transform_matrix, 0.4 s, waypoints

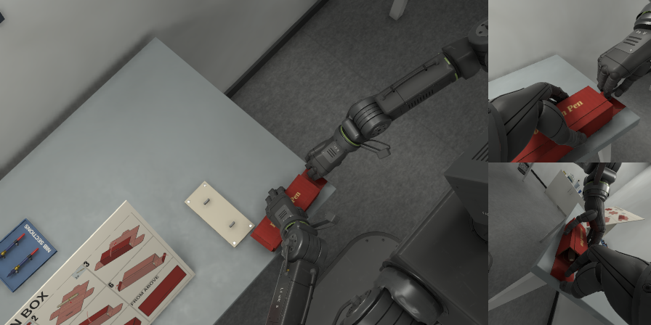R 362 -41 15, 14 13 -98, 10 98 15, 3, tips 12 29 104, 13 51 106, 5 37 62, -8 33 55, -18 33 49. L 354 59 33, 2 -41 -91, -100 7 -5, 59, tips 12 -5 105, 18 -77 105, 4 -76 105, -10 -74 103, -23 -73 92. Base. Camera 162 405 1467, 23 -23 -95, -74 -68 -1
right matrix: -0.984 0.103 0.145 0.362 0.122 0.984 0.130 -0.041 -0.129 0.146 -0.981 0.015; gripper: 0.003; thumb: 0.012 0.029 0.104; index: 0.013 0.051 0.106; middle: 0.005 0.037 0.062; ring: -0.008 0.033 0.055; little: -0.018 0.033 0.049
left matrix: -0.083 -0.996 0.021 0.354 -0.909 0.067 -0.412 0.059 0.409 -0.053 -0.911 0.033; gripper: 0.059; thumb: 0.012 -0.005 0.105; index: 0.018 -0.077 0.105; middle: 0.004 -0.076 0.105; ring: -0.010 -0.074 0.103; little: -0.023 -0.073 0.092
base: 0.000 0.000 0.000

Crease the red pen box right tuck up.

right matrix: -0.988 0.104 0.113 0.362 0.128 0.966 0.226 -0.048 -0.085 0.238 -0.967 0.037; gripper: 0.017; thumb: 0.012 0.020 0.104; index: 0.012 0.064 0.105
left matrix: -0.083 -0.996 0.020 0.354 -0.905 0.067 -0.421 0.059 0.418 -0.053 -0.907 0.033; gripper: 0.044; thumb: 0.013 -0.019 0.104; index: 0.017 -0.070 0.105; middle: 0.003 -0.073 0.105; ring: -0.010 -0.071 0.103; little: -0.024 -0.072 0.092
